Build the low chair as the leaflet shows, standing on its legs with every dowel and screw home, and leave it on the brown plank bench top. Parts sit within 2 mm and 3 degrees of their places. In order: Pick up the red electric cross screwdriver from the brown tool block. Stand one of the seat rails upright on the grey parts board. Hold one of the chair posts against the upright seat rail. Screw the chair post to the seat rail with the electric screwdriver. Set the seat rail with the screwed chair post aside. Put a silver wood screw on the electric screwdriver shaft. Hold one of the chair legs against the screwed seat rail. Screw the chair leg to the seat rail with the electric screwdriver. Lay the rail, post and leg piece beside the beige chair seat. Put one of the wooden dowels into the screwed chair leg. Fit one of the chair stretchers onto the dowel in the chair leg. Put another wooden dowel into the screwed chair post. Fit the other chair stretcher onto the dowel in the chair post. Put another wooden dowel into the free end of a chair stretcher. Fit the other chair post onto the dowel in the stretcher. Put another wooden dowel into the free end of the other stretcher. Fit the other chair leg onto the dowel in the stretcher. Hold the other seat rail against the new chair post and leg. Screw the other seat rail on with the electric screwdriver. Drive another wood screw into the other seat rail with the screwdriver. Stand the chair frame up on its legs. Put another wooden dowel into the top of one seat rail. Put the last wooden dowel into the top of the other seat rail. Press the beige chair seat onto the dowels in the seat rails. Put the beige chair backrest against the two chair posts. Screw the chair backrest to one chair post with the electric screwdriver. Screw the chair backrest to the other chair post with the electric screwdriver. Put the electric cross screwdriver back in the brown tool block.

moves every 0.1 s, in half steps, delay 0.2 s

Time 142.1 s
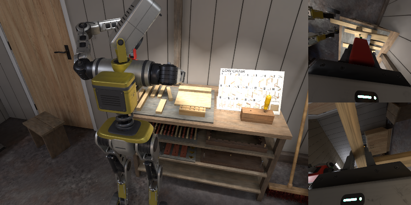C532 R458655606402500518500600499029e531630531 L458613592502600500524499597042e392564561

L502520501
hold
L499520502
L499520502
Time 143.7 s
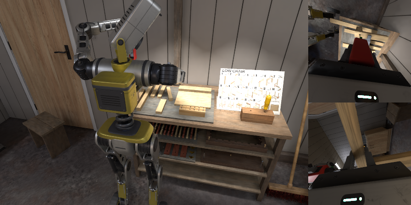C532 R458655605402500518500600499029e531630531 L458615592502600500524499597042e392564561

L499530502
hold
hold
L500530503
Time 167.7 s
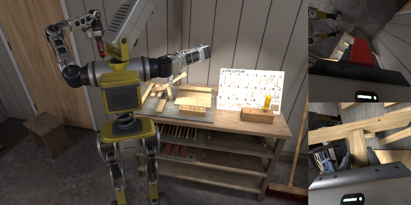C532 R524671580458586470513538592045e571600530 L407600583502600500483501598042e363559526

R561542498526512529500
R561544498528514526500
R559546497528516523500
R561544495527516517500
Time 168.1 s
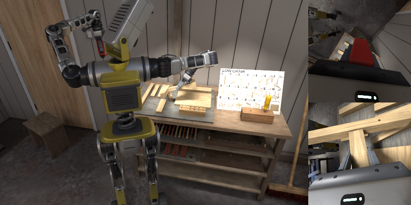C532 R538680580435576491514523596045e576604521 L407600583502600500483501598042e363559526

R562542494527514511500
R560540492524512509500
R548530492515508504500
R532516495507502501500
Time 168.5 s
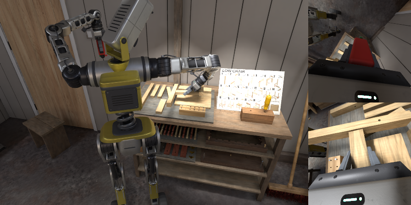C532 R551690579427567515524505597045e576608518 L407600583502600500483501598042e363559526

R517504498504500501500
hold
R498498499
hold
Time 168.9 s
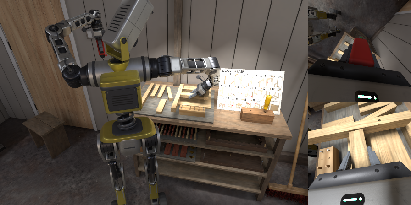C532 R558694578426565520526499597045e576610518 L407600583502600500483501598042e363559526

R500498500499500502500
hold
hold
hold
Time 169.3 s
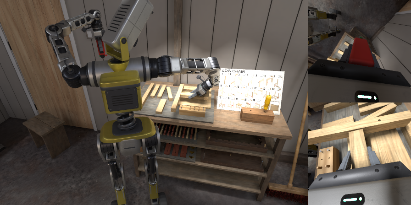C532 R558694578426564520526500597045e576610519 L407600583502600500483501598042e363559526

R500506497
R500516497
R500522500e489512520
R500522500
R500516500
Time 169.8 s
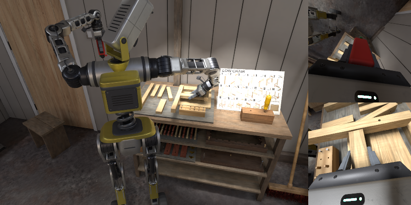C532 R557697578426564520526500597045e574612521 L407600583502600500483501598042e363559526

R501514498
R500512500
R500510500502500501500
R500510500
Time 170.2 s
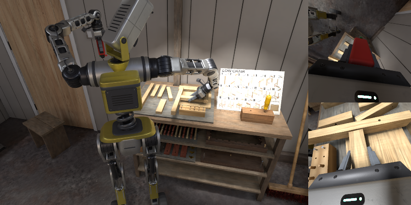C532 R558701578426564520526500597045e573615523 L407600583502600500483501598042e363559526

R501512498
R500514497
R500514497
R500512497494500501500
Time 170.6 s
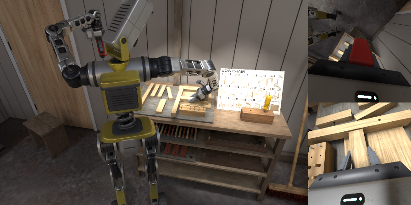C532 R557703578426563521526498597045e572617523 L407600583502600500483500598042e363559526

hold
hold
hold
hold
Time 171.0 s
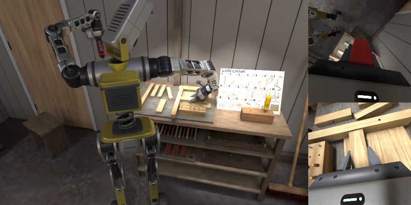C532 R557703578426564522526497597045e572617523 L407600582502600500483500598042e363559526

R501512498492500501500
R501514498490500502500
R501516498487500503500
R501518498487500503500
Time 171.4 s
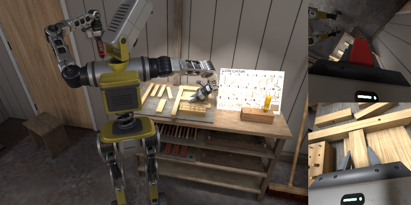C532 R557703578426563521526498597045e571618524 L407600582502600500483500598042e363559526

R500520497486500501500
R500522497
hold
hold
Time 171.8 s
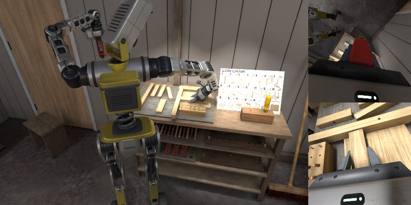C532 R557704578425563519526501597045e570619525 L407600582502600500483500598042e363559526

hold
hold
hold
R500522497487500500500
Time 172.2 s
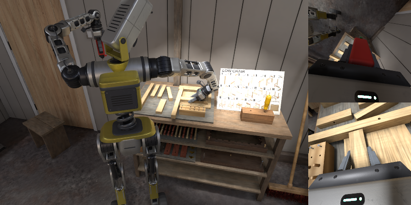C532 R557704578425563519526501597045e570620525 L407600582502600500483500598042e363559526

R500522497484500500500
hold
R500522497484500500500
R500522497483500499500
R500522497483500499500
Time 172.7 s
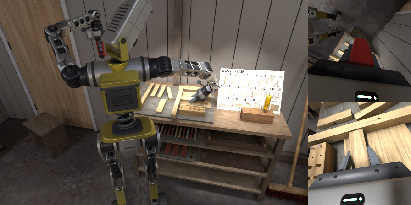C532 R557704578424562518526503597045e569621526 L407600582502600500483500598042e363559526

R500522497480500499500
hold
hold
hold
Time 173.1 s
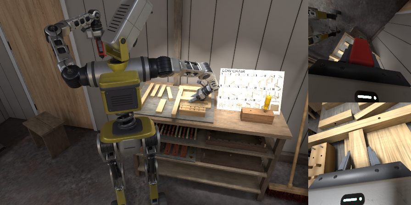C532 R558703578423562517525506597045e568622527 L407600582502600500483500598042e363559526

hold
R498524496484500497500
hold
hold
R498522496487500497500
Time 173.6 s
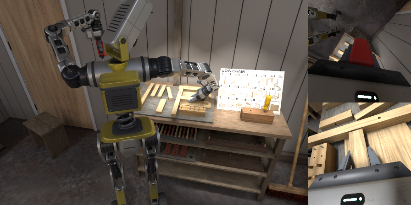C532 R558703578423561516525506597045e568622527 L407600582502600500483500598042e363559526

R498520496488500496500
R498518496491500495500
R498516496494500495500
R498512496497500495500
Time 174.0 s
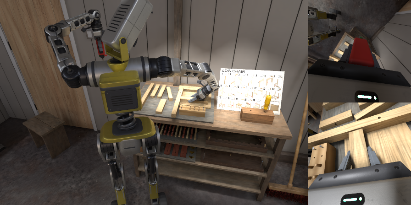C532 R558703578423562516525506597045e568621527 L407600582502600500483500598042e363559526

R498510496498500496500
R498508496500500497500
R500506497500500497500
R500502497500498497500
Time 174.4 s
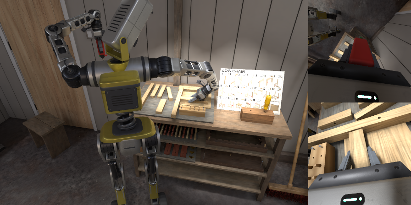C532 R558704578424563517526504597045e570619525 L407600583502600500483500598042e363559526

R500500497501498498500
hold
hold
hold
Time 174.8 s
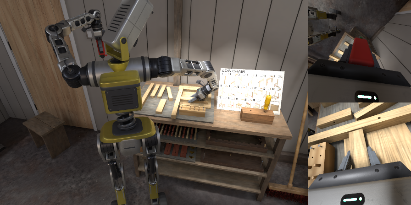C532 R557704578425564518525503597045e571618525 L407600583502600500483501598042e363559526

hold
hold
hold
R500498500500500500510
R500498500500500500507
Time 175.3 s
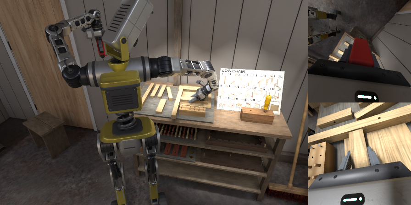C532 R557704578425564518525503597045e571618525 L407600583502600500483500598042e363559526

hold
R498498499501500498500
R498494499503500500500
R501492498504500498500
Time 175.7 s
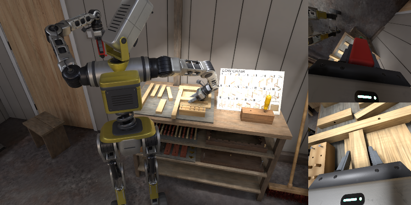C532 R557703578425564518525503597052e571617524 L407600583502600500483501598042e363559526

R500494500504500498500
hold
R500498500
R500498500500500500460
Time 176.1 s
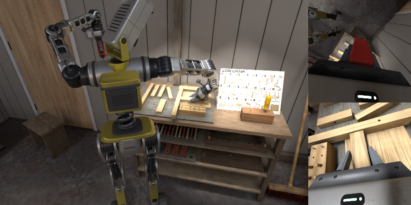C532 R557702578426564520525500597052e572616523 L407600583502600500483501598042e363559526

R500500500500500500460
R500500500500500500460
R500500500500500500490
R500500500500500500490
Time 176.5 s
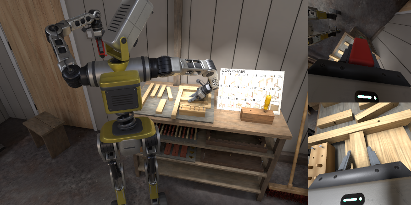C532 R557702578426564520525500597045e572615523 L407600583502600500483501598042e363559526

R500500500500500500490
hold
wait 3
R500502500499500502500
R500506500496500502500
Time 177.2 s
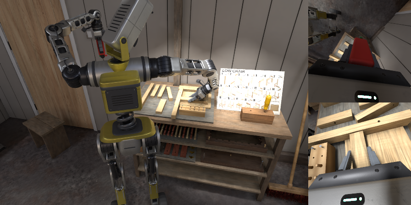C532 R557702578426564520525499597045e572615523 L407600583502600500483501598042e363559526

R500508500493500502500
R500510500492500504500
R500514500490500502500
R500516500489500501500
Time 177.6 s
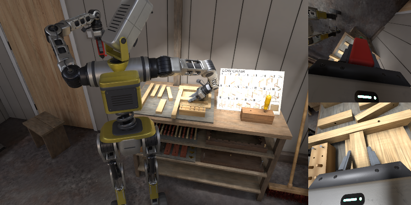C532 R557702578425564519525501597045e572617524 L407600582502600500483500598042e363559526

R501518498489500501500
R501520498487500503500
R500522497487500503500
R498522499487500500500
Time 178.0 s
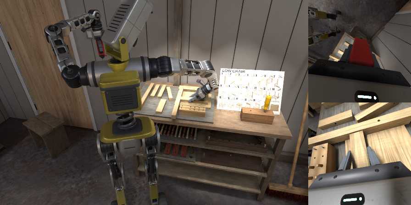C532 R557702578424563517525504597045e570619525 L407600582502600500483500598042e363559526

R498526499486500499500
R500528497486500499500
R500528497486500499500
R500530497486500499500
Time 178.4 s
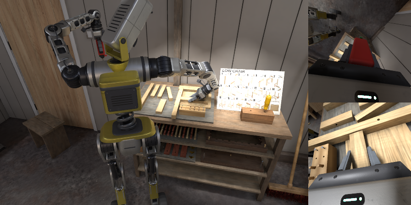C532 R557702578423562515525508596046e568621527 L407600582502600500483500598042e363559526

R501532498487500497500
R501534498487502497500
R501536498487502497500
R500538500488500496500
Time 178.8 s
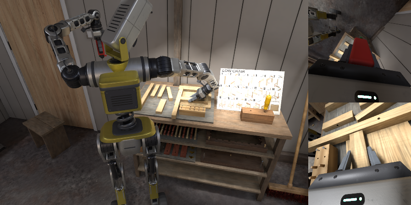C532 R557703578422561512524513596047e566624529 L406600582502600500483500598042e363559526

hold
hold
R500536497
hold
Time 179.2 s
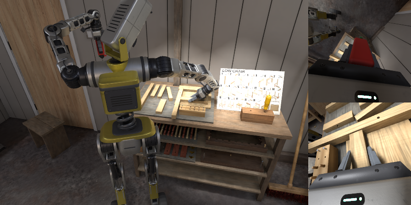C532 R557703578421561511525515596047e564626530 L406600582502600500483500598042e363559526

hold
hold
hold
hold
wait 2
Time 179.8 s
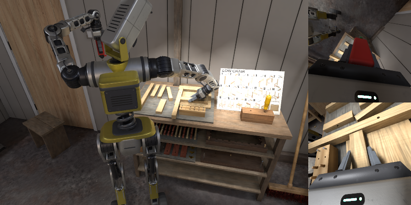C532 R557703578421561511525515596047e564626530 L406600582502600500483500598042e363559526

hold
hold
hold
hold
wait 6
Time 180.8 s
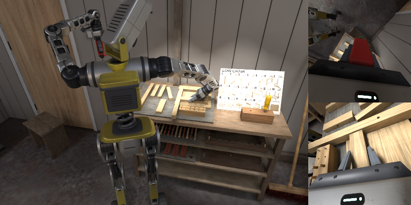C532 R557703578421561511525515596047e564626530 L406600582502600500483500598042e363559526

hold
hold
hold
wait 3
R498518499495500496500
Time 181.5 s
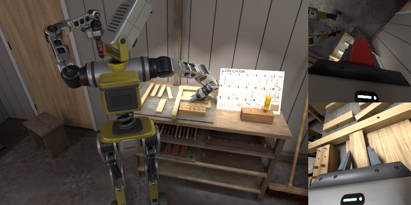C532 R557703578421561511525515596047e564626530 L406600582502600500483500598042e363559526

R498502499500500500514
R498500499
hold
R498500499
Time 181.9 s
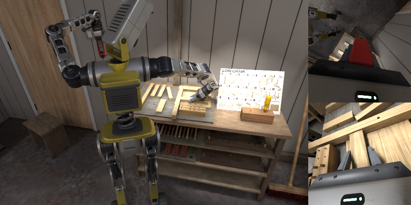C532 R558703578421560512525513596061e567623528 L407600583502600500483501598042e363559526

hold
hold
R501500498
R513492497
R527482496
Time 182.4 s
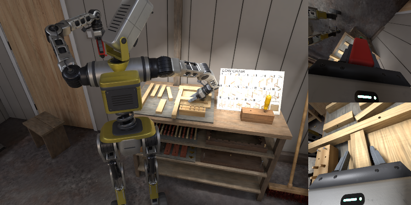C532 R557702578421561511525515596061e567623528 L407600583502600500483500598042e363559526

R538472495
R548464492498500499500
R547462489487502487500
R539464488476502473500
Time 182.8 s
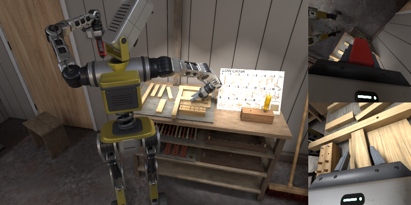C532 R564698577421561511525515596061e567622528 L407600583502600500483501598042e363559526

R521474484469496459500
R504484483468488451500
R488490483473476447500
R478494482477462445500
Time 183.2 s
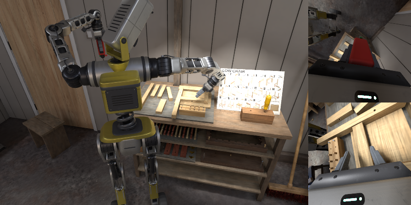C532 R571691574438578497528526592061e574606524 L407600583502600500483501598042e363559526

R470496486488448449500
R465498489497436459500
R459500490506430471500
R452504492511428480500
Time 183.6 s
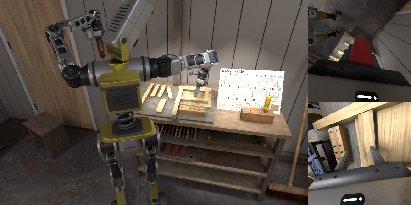C532 R565689571478594473509530595061e574600524 L407600583502600500483501598042e363559526

R445506491518428491500
R441506490523428501500
R436504489528434507500
R430502487528444513500
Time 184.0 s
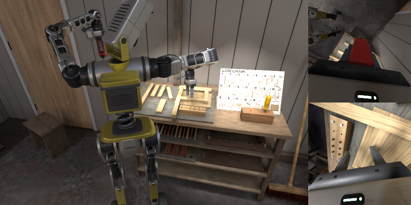C532 R554690569504598479460521589061e575599522 L407600583502600500483501598042e363559526

R438500488521460512500
R454498491512480507500
R472498493506492505500
hold
